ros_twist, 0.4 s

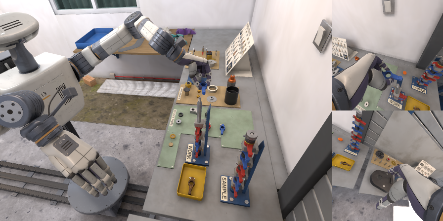R 589 -211 404, 0 0 -100, 100 0 0, 96, tips 15 -12 123, 21 106 124, 4 106 125, -13 107 122, -28 104 102. L 707 255 402, 42 -27 -87, -55 -84 -1, 12, tips 15 -28 124, 15 -65 125, 7 -45 62, -10 -43 56, -22 -42 51. Camera 906 -331 833, -41 62 -67, 87 48 -9

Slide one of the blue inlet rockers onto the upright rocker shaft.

right_twist: {linear: {x: 0.000, y: 0.000, z: 0.000}, angular: {x: 0.00, y: 0.00, z: 0.00}}
right_gripper: {position: 0.096}
right_thumb: {thumb_x: 0.000, thumb_y: 0.000, thumb_z: 0.000}
right_index: {index_x: 0.000, index_y: 0.000, index_z: 0.000}
right_middle: {middle_x: 0.000, middle_y: 0.000, middle_z: 0.000}
right_ring: {ring_x: 0.000, ring_y: 0.000, ring_z: 0.000}
right_little: {little_x: 0.000, little_y: 0.000, little_z: 0.000}
left_twist: {linear: {x: -0.002, y: -0.074, z: -0.018}, angular: {x: -0.01, y: 0.01, z: -0.02}}
left_gripper: {position: 0.000}
left_thumb: {thumb_x: 0.000, thumb_y: 0.000, thumb_z: 0.000}
left_index: {index_x: 0.000, index_y: 0.000, index_z: 0.000}
left_middle: {middle_x: 0.000, middle_y: 0.000, middle_z: 0.000}
left_ring: {ring_x: 0.000, ring_y: 0.000, ring_z: 0.000}
left_little: {little_x: 0.000, little_y: 0.000, little_z: 0.000}
